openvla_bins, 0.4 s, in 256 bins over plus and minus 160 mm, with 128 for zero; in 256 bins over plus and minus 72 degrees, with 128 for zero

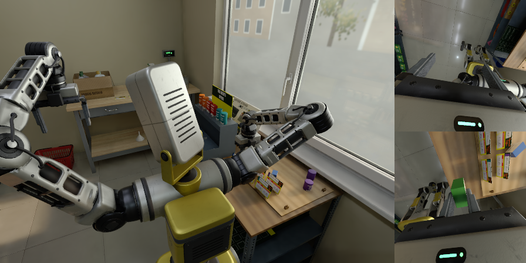R 238 123 1031, 1 88 48, 93 -18 33, 27. L -407 -21 651, 0 88 48, 91 -20 36, 110. Base. Camera 874, 0 -88 -48

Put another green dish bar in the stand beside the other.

128 128 128 128 128 128 38 128 128 128 128 128 128 255 140 128 128
